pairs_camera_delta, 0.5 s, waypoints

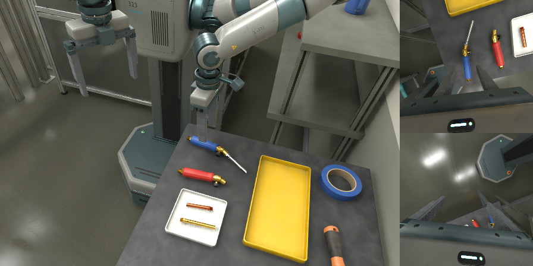R -234 -134 747, -6 71 70, 78 -41 48, 128. L 23 -8 869, 1 73 69, -41 63 -66, 62. Camera 680, 5 -71 -70

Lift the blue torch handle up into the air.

L: position x=-7 y=+43 z=+42 rotation rx=-0.3 ry=+0.5 rz=+0.1
